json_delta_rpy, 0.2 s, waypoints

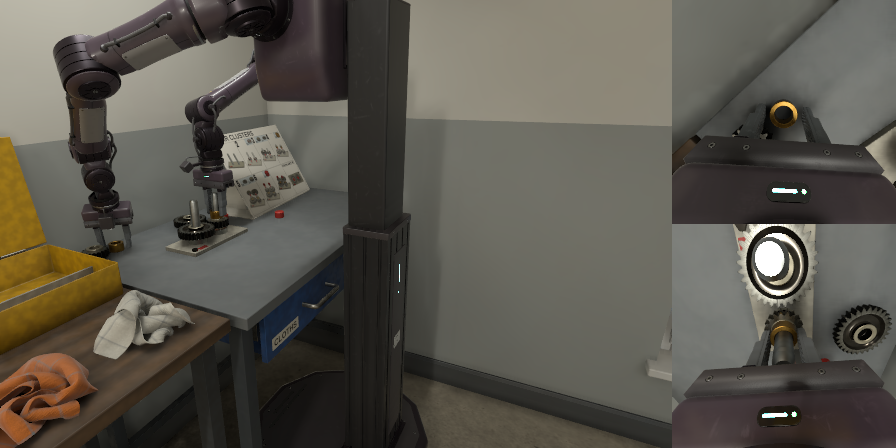R 392 4 879, 0 0 -100, 100 0 0, 37. L 570 213 820, 19 -18 -97, -70 -71 0, 52. Base. Camera -457 893 1237, 43 -84 -32, -89 -45 -1

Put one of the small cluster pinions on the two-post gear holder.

{"right": {"position": {"x": 0.3, "y": 0.7, "z": 0.2}, "grip": 0.47}, "left": {"position": {"x": 0.0, "y": 0.1, "z": -0.1}, "grip": 0.11}, "base": {"forward": -0.1, "left": 0.0, "turn_left": 0.0}}
